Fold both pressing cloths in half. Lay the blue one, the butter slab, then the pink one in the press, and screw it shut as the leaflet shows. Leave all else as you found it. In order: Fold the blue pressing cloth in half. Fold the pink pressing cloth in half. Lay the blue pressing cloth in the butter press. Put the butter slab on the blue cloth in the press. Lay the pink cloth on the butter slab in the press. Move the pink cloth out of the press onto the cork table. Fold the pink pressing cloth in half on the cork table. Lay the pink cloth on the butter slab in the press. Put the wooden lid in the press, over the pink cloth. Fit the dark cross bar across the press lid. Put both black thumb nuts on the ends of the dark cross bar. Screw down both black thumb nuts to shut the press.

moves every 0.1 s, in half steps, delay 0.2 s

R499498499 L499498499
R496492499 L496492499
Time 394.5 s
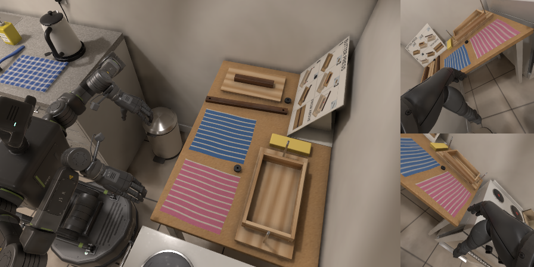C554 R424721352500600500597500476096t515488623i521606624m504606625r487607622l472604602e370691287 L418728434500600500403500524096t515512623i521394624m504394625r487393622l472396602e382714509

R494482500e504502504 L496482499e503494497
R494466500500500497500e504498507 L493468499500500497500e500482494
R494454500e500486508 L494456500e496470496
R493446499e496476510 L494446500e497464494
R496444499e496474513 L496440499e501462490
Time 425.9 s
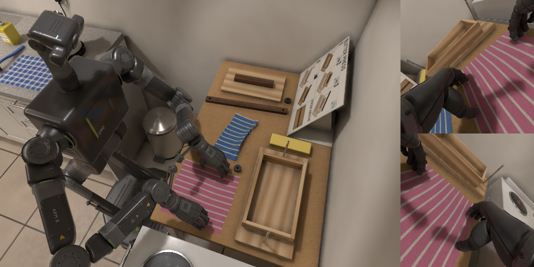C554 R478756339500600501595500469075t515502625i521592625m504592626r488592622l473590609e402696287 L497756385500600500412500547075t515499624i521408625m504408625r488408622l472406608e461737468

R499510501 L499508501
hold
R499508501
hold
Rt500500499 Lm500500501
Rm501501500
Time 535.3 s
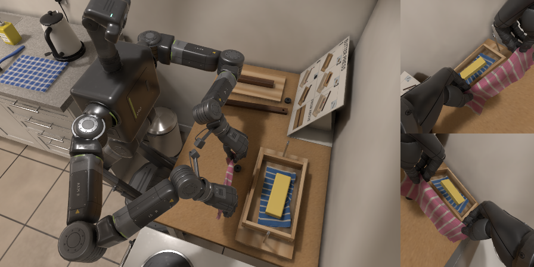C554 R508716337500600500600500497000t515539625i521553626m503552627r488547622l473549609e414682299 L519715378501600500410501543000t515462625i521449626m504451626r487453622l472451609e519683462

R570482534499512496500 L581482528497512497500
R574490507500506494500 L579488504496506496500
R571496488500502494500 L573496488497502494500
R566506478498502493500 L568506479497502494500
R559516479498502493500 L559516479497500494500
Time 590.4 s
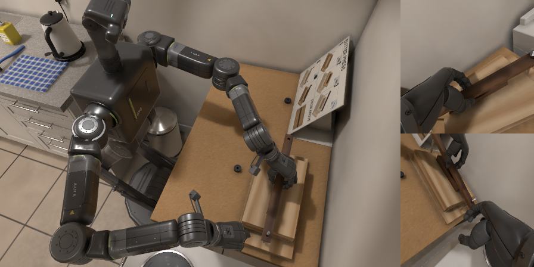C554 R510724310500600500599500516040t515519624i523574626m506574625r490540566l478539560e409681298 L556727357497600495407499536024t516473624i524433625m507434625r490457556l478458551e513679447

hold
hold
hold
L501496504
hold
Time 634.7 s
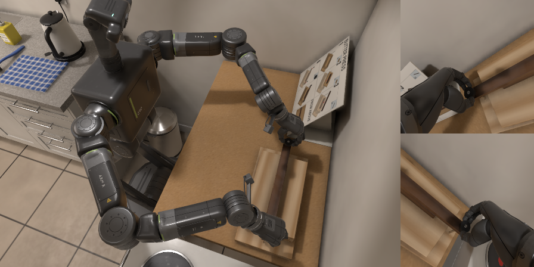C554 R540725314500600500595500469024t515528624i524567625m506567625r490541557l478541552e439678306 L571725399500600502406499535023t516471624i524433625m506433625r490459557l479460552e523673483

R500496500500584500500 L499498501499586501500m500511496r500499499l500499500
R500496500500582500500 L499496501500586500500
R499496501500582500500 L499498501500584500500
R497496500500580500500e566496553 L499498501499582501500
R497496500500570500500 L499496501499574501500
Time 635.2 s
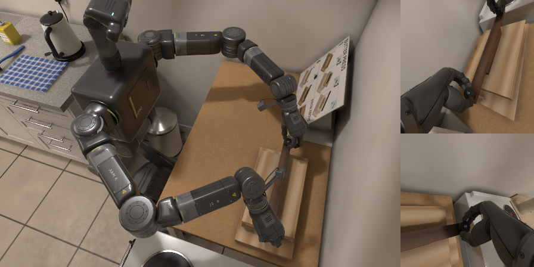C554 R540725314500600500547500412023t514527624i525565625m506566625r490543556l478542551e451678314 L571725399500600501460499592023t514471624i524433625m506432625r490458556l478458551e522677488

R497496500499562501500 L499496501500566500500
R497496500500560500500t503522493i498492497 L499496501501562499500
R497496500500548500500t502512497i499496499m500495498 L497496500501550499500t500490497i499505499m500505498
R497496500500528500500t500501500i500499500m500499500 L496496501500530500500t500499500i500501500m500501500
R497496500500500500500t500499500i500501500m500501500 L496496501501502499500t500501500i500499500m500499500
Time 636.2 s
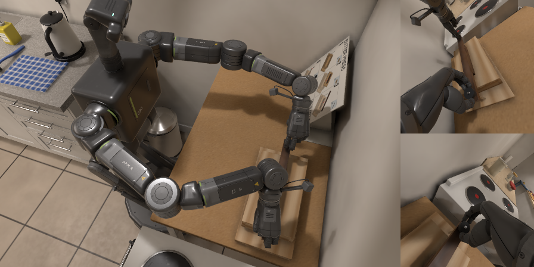C554 R540725314500600500494500400029t514524625i524568625m506568625r490543556l478542551e463678324 L571725399500600501516499599028t514475624i524431625m506431625r490458556l478458551e522679475

R497500500500420500500t501496500i499504500r500498504l500499504 L497498500499418499500m501497500l500501504
R497498500500418500500t501499500r500497504l501498504e443498456 L497496500499416499500l501503504
R497498503501420499500r500498504l501498503 L497498500499416499500r500500502l501502505
R499496501501422499500l501499503 L497496500497416500500r500500502
R499498501503416500500 L499498501499410501500r500500502
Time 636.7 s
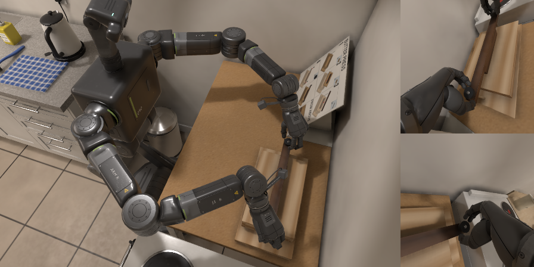C554 R540725314499600500554500416040t515519625i524574625m506574626r490541561l478540555e450678313 L571726399500600502453499588038t515480624i524427625m506426625r490460562l478460555e522676488

R499498501500408500500r500500502l500500501e456498477 L500498500500404500500r500500502l500500502
R497498500500404500500l500500501 L500498500500400497500r500500502
R497496500501410499500r500501501l500500501 L499496501500404497500r500500502
R500496500501414499500r500501501 L499496501500408500500
R500496500500414500500 L500498503500408500500e486496411
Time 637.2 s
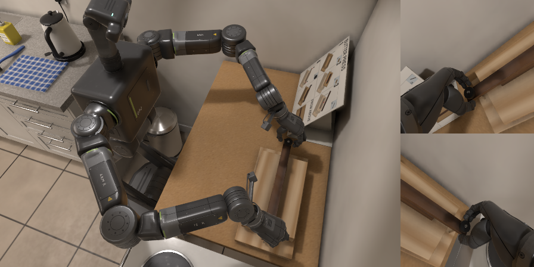C554 R540725314499600500597501477039t515519625i523574625m506574626r490539565l479539558e439678306 L571726399500600501404500529039t515480624i524426625m507426625r490460565l479461559e523671482

R500498503500412500500l500500501 L499500501500408500500
R500496506500412497500t500504500i500496500m500496500 L499498501500410500500t500497500i500503500m500503500
R499498504499420499500t500510500i500491500m500491500 L497498503500418500500t500491500i500508500m500509500
R497496503499428499500t500503500i500499500m500499500 L497498503500426500500t500489500i500511500m500512500
R499496504500432500500t500508498i500497499m500497498r500500499l500500499 L497498503500432500500t500497500i500501500m500501500
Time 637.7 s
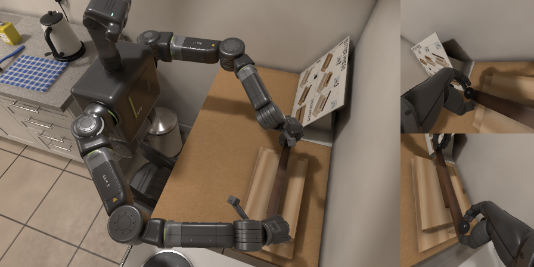C554 R540725314500600501587500549038t515520625i523573625m506573626r491540566l479539560e444682309 L571725398500600500412500452038t515479624i524427625m507426625r490460566l478461560e519671460

R499496504500450500500t501512496i499494498m500495497r500500497l501500497 L496498504500450500500t502491498i499502499m500502499r500500498l500500498
R497496506500474500500t501517495i499490498m500490497 L496500504500474500500t503483495i499505498m499505497r500500497l501500497
Rt501518495i499491498r500500497l501501497 L497498506t503481494i499509497m499509496
Rt501518495i499490498m500492498r500500497l501501497 Lt502487496i499508498m499508497r500500497l501499497
Ri499491498 Lr500500497
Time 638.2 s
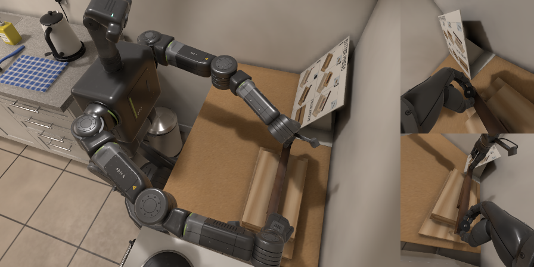C554 R540725314500600501554499584024t516528624i523567625m506566624r491540564l479539557e459680320 L571725398500600500446500416025t514472624i524432625m507432625r490460564l479461558e511674442

Rt501519495i499491498r499500497l500500498 Lm500507498l500500498
Rt502520494i499490497m499492497r499500497l500500498 Lt503486496r500500497l500500498
Rl500500498 L497496506
Rr500501498l500501498 Lt503485496r500499497l500499498
Lt502484496i499508498l500499498
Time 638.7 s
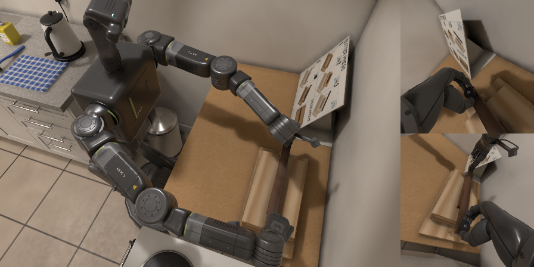C554 R540725314500600501554499584023t515528624i523567625m506566624r490540559l479540554e459679320 L571725398500600501446500416024t514472624i524433625m506434625r490460560l479460555e511674442

Ll500499498
Rr500501499l500501499 Lt502483495m500507498r499499498
L497496506l500499499
R497496503497506500500 L497496506501506499500t502482495i499509498
R497498503497528500500t501520494r500501499e463502467 L499496504500530500500r500498499
R497498503500550500500 L499496504500552500500t502480494i498510498m500508497e535486570
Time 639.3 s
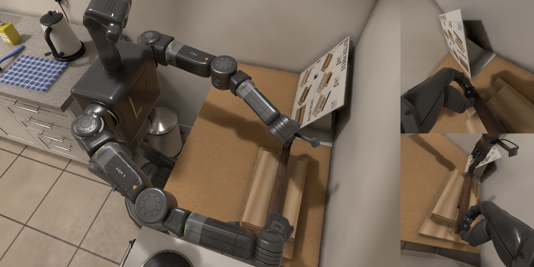C554 R540725314500600501554499584023t515528624i524567625m506566624r490541557l478541551e459679321 L571725398500600500446500416024t515472624i524433625m506434625r490458556l478459552e511674442

R494496503501564499500t501518495i499491498m500493498r499501499 L497496506500566500500
R496496504500572500500t502519494i499490497m500492497r499501499 L499496504500574500500
R496496504500580500500t503519494 L499496504499584501500i499510497
R496498504500586500500i498490497m500491497 L499496504499590501500
R496496504499586499500 L497496503500590500500e517494586
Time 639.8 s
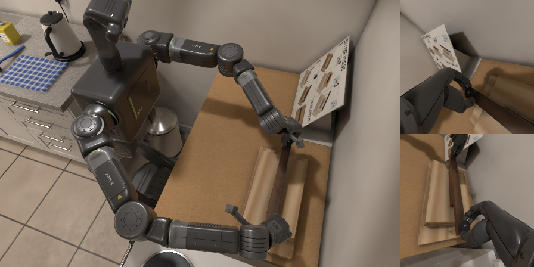C554 R540725314499600500583500555023t514529624i524567625m506566625r490542556l478542551e445680310 L571725399500600501416501446023t516472624i523434625m507435625r490457556l478458551e518671458

R496496504499586499500 L497496503500590500500
R496498504500586500500 L497496503499592501500
R496498504500590500500 L496496501499596501500e504506568
R496496504499594501500e536502518 L496496501499598501500
R496496504499590501500 L496496501500594500500t500480494e501506537
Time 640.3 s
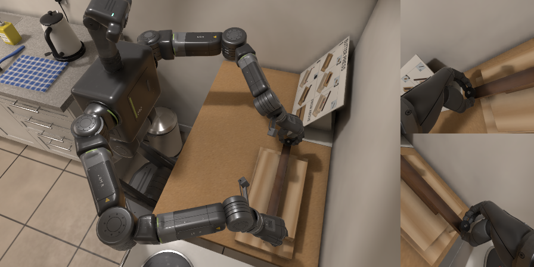C554 R540725314500600501599500484023t514529624i524567625m506567625r490543556l478542551e438677305 L571725399500600501402500520023t516472624i524433625m507434625r490457556l478458551e523671480

R496496504499584501500 L496496501499588501500
R496496504499582501500e561496537 L494496500499584501500
R497496503499582501500 L496496501499584501500
R497496503499582501500 L494496500499586501500
R496496504499576501500 L494496500497578500500
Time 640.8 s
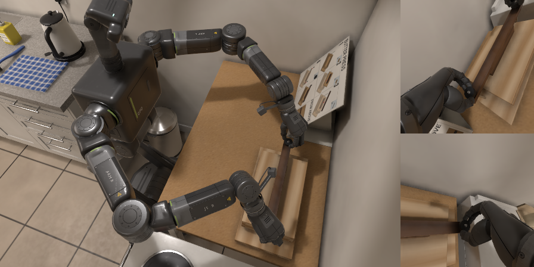C554 R540725314500600501560500420023t515529624i524568625m506567625r490543556l478542551e447677311 L571725399500600502445498584023t515471624i524433625m507434625r490457556l478458551e523674489

R496496504499554501500 L494496500499556499500
R494496503500534500500e530496526 L494496500500536500500
R494496503500522500500 L493496502503524500500
R496496501501520501500 L493496502500522500500
R497496503500520503500 L493496502500520500500
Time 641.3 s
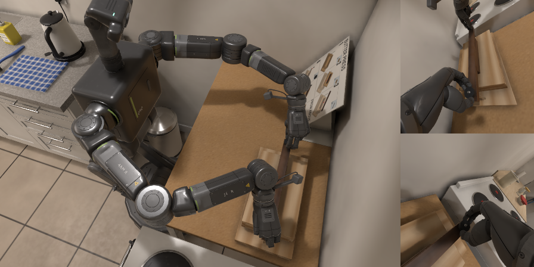C554 R540725315501600500510500401023t515529624i524568625m506566625r490543556l478542551e459677320 L571725399500600500498500600023t514471624i524433625m507434625r490457556l478458551e522679481

R496496504499520501500 L493496502500520500500
R496496504500520500500 L494496500501522499500
R494496503500520500500 L494496500501522499500
R494496503501520501500 L493494502503522500500
R496496504500520500500 L493496502501520501500
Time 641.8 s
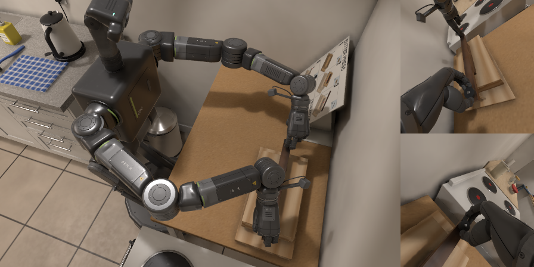C554 R540725315500600500492500400023t516529624i524568625m506566625r490543556l478542551e463677324 L571725399500600500517500599023t514472624i524433625m507434625r490457556l478458551e522680475

R497496503500518500500t501514496i499490498m500492497 L493496502500520500500t502484496i499508498m500507498
R494496503500514500500t500506499i499496499m500497499 L493494502500514500500t501494498i500503499m500503499
R496496501501504501500t500499500i500501500m500501500 L493496502501506499500t501500500i500499500m500499500
R496496501501482501500t500499500i500501500m500501500 L494496503501482499500t500501500i500498500
R497498503500458500500t500499500i500502500m500502500 L496496504501456499500t500501500i500497500m500497500e514504569
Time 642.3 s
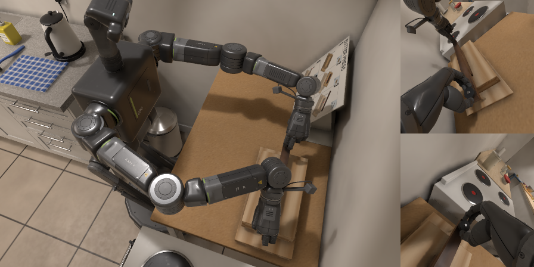C554 R540725315500600500477500403023t516529624i524568625m506566625r490543556l478542551e467677328 L571725399500600500533500594024t513472624i524434625m507433625r490457556l478458551e520678466

R499498501500444500500t500498500i500502500m500502500e464496460 L496496504501442499500t500501500i500497500m500497500
R500500500500438500500t500494500i500505500m500506500r500500501l500500501 L496498501500436500500t501505500i500495500m500495500r500501501l500500501
R501498499500434500500t499494500i500505500r500499504 L499498501499430499500t501506500m500494500r500502504l501502503
R500500500500428500500t499495500m500504500l501498505 L499500501499424499500m500497500r500501503l500501503
R497498500501422499500i499500500r500498506l500499503e444496454 L499498501499420499500t501502500r500502506l501502505
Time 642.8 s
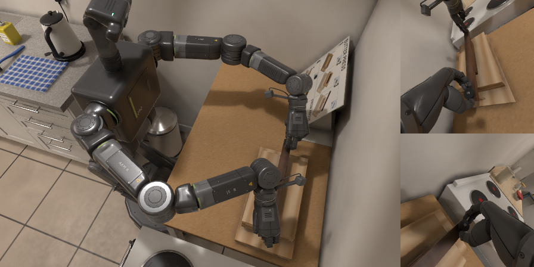C554 R540725315500600500511500401031t516525624i524572625m506570625r490543556l478542551e460676321 L571725399500600501499499600031t513476624i524430625m507429625r490457556l478458551e522678481

R497498500501420499500i500498500r500500504l501497504 L497498500499418501500i500499500r500500504l500501503
R497496500501420499500r500501503l501498503 L497496500499418501500r500500504e500488500
R499498501501420499500r500500502l501499503 L497498500500414500500r500500502l500500502
R499498501500414500500r500500502 L500498500499408499500r500500502
R499498501500408500500e463498481 L500498500500404497500r500500502
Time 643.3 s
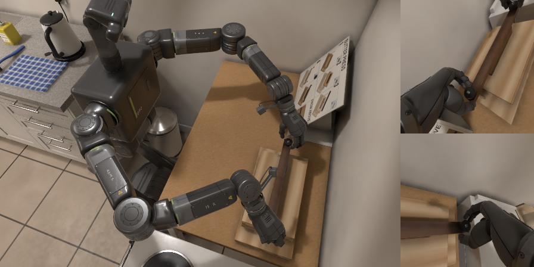C554 R540726315500600500570500429038t516521624i524574625m506574625r490541563l479538557e446676310 L571725399500600501436499576039t515480624i524426625m507426625r490459563l478461557e522673489

R497496500501410499500r500500501l500500501 L499496501499404499500r500500502l501500502
R499496499501414499500r500499501l500500501 L499496501500408500500
R499498499500414500500 L500498503500410500500r500501501
R500498503500412500500r500499501 L499498501500410500500
R499496504500412500500 L497500503500408500500
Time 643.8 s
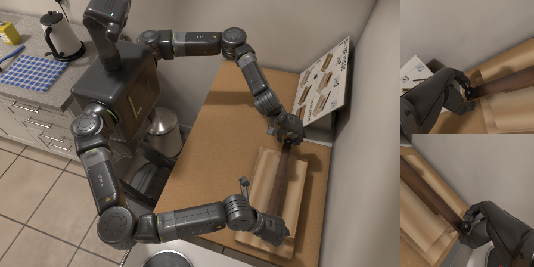C554 R540726314499600500600501498038t516520624i524574625m506574625r490541565l478539559e438677305 L571725399500600500400500506039t515480624i524426625m507426625r490459566l479461559e522671477

R499496504501416499500t499505500i500494500m500495500 L497498503500412500500t500494500i500505500m500506500
R499496504499422499500t499511500i500489500m500489500 L497498503501420501500t500488500i500511500m500511500
R497498503499430499500i500489500m500489500 L499498504500428500500i500511500m500511500
R499496504499438499500t501504499i499498499m500499499 L497500503501436499500t501494499i499502500m500502499r500500499l500500499
R497496503500462500500t501511497i499497498m500497498r500500497l501501498 L496500504501460499500t503487496i499503498m499504497r500500497l500500497
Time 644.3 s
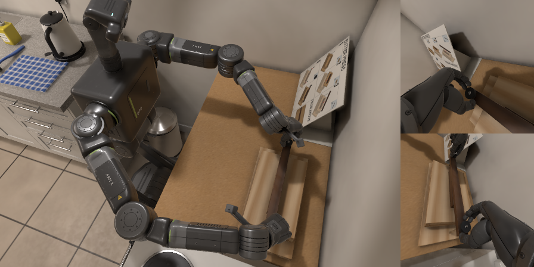C554 R540726314500600501576500565029t515525624i524568626m506569625r490540566l478539559e449681312 L571725399500600500424500435029t515475625i524431625m507431625r490460566l479461560e517674454

R497496503499492501500t501519493i498494497m500494496 L494500503500494500500t504479493i498506497m499508496
R497496503497528500500t501519494i499493498m500493497r500500497l501501497e467500471 L499498504500530500500i499509497r500500497e523492542
R499496504497554500500t500519494i499490498m500490497r500500497 L500498506500556500500t502481494i498511497m500511496r500500497l501499498
R497496506501568499500l501500498 L497498506500570500500t501481494l501499498
R499496504501576499500r500500497l500500498 L499498504499578501500t500481494i499510498r500500497l501499498
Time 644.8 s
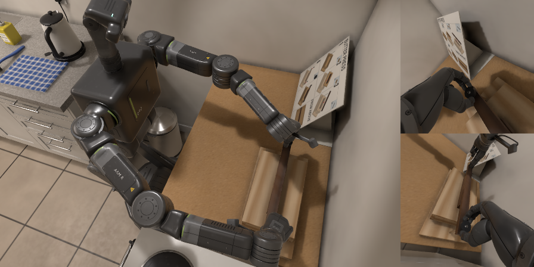C554 R540726314499600500560500580024t516528624i524566625m506568624r490540563l479540557e455680317 L571725398500600501439501421024t516471624i524432625m506433625r490460563l479461557e513674446

R497496503500582500500t502519494l500500498 L499498504500588503500t499481494r500500497l500500498e528490594
R497496503500586500500r500501497l500500498 L499498504500592503500
R497496503500586500500 L499498504500590500500t499481494r500499497l500500498
R497496503500586500500m499489496r500501497l500501498 L497498503500588500500
R499496501500588500500 L497498503499592501500e507504573
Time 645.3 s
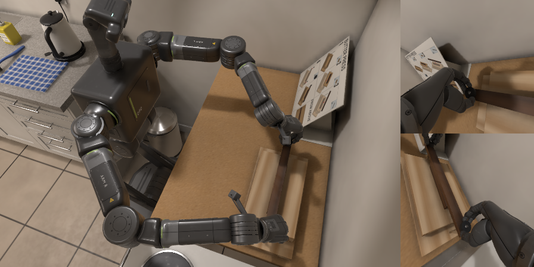C554 R540726315500600500597500525023t514528624i524565625m507568625r490540559l479540554e440679306 L571725399500600501402500478023t517472624i524433625m506434625r490460559l479460554e521672469

R499496501500592500500 L497498503499596501500t498481494r499499499l500499499
R497496503499594501500t503519494r500501499l500501499 L497498503499598501500e499502555
R496496501499592501500 L496498501499594501500
R496496501499588501500 L497498503499590501500r500499499l500499499
R496496501499584501500r499501499 L497498503499586501500
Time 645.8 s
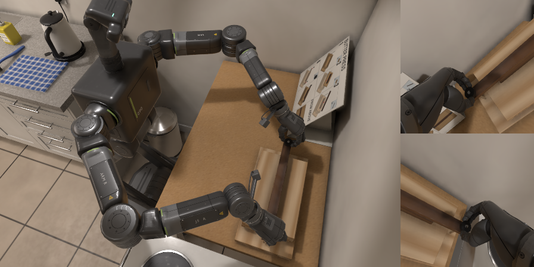C554 R540726315500600501587500451023t514529624i524565625m506568625r490541557l478541552e441676307 L571725399500600502416499555023t515471624i524433625m506433625r490459557l478459552e523673487

R496496501500584503500e564496546 L497498503499586501500
R496496501500584503500 L496498501500586500500
R496496501500570503500 L496498501499572501500
R494496503500548503500 L496498501499548501500
R493494502501528501500 L496496501500530500500
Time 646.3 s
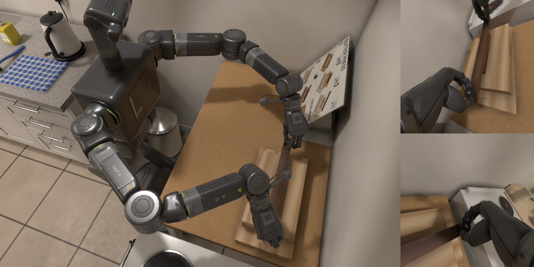C554 R541726315501600500532500405023t516529624i524566625m506568625r489543556l478542551e455675316 L571725399500600501477499597023t514471624i524434625m506433625r490458556l478458551e522678486

R493496502500522500500 L494496503501522499500
R494496503499520501500 L494498503500520500500
R494496503500520503500 L494498503500520500500
R494496503501520501500t500518494i498490497m500490496r500501500 L496496501500520500500t503481494r500499500
R494496503501522501500 L496496501501522499500
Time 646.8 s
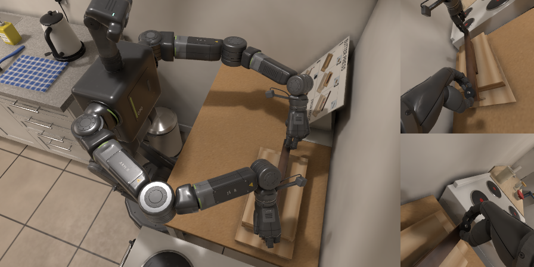C554 R541726314501600500503500400023t516529624i524566625m506567625r489543556l478542551e461676322 L571725399500600501507499600023t513471624i524434625m506433625r490458556l478458551e522680478

R494496503501522501500 L496496501500522500500
R494496503501520501500 L494498503500520500500
R494496503501520501500 L494498503500520500500
R493494504501520501500t500513496i499493498m500493497 L494496503501520499500t501486496i499506498m500507498
R493496504500514503500t500504499i500498499m500498499 Lt500496499i500502499m500502499
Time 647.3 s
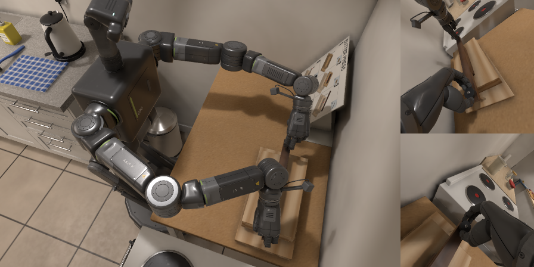C554 R541726314501600500485500401023t516528624i524565625m506567625r490543556l478542551e465676326 L571725399500600500525500597023t514472624i524434625m506433625r490457556l478458551e521680471

R494496503500502503500t500499500i500501500m500501500 L494496503500500500500t500501500i500499500m500499500
R494496503501478501500t500499500i500501500m500501500e487492485 L496498504500476500500t500501500i500498500m500498500
R494496503501456501500t500498500i499502500m500502500 L496498504501454499500t500501500i500498500m500498500e512506571
R494496503500444500500t500498500i500502500m500502500 L496498504501442499500t500502500i500497500m500498500
R497498503500440500500t500494500i499506500m500505500r500499502l500500501 L497498503499438499500t501506500i500494500m500495500r500501502l500501501
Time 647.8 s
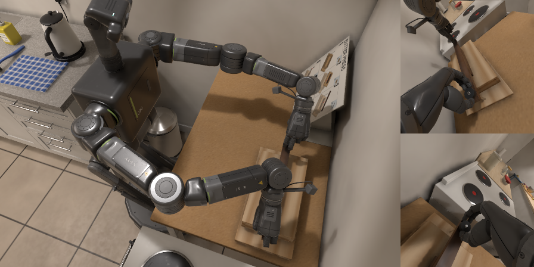C554 R540726314500600500482500402027t516527624i525567625m506569625r490543556l478542551e466676327 L571725399500600501528499596027t514474624i524433625m506432625r490457556l478458551e521679469

R499498501500432500500i499506500m500503500r500498503l501498503 L499498501497430500500m500494500r500503503l500502503
R499498501501424501500t499496500m500502500r500498507l501498505 L499498501497420500500r500502506l501502506
R497496500500420500500i500501500r500500505l500499503e441496454 L497496500499416499500m500499500r500500504l501501503e502464535
R497498500501420499500r500499503l500500502 L497496500500416500500m500502500r500500503
R497498500501420499500i500499500r500500502l500500502 L497496500500416500500m500502500r500500502l500500502e500492497
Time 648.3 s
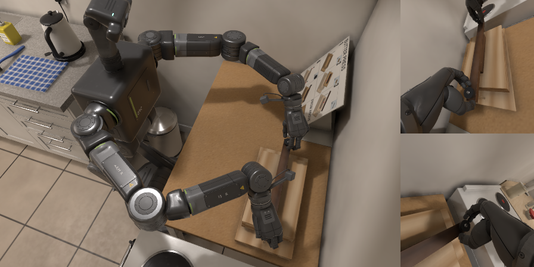C554 R540726315499600500537500407038t516521624i524574626m506573625r490541559l478540554e454675315 L571725399500600501471499596039t515479624i524426625m507425625r490459559l478460554e522678487

R497498500503420500500t500499500r500500502 L499498499499414499500
R499498501500414500500r500500502 L500498500499408499500r500500502
R499498501500408500500r500500502l501500502e464498482 L501498501499402499500r500500502l500500502
R499498501501408499500 L499496501500404500500r500500502
R500494500501412499500r500499501 L497498500500408500500r500500502
